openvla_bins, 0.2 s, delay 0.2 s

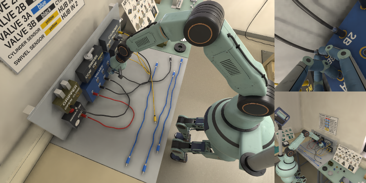R -146 -122 927, -40 34 85, -85 -48 -21, 17, tips 0 28 103, 9 -1 143, -13 0 143. Base. Camera 787, 1 -51 -86

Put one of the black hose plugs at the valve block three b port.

128 128 128 128 128 128 55 128 128 128 129 128 128 126 129 127 128 128 128
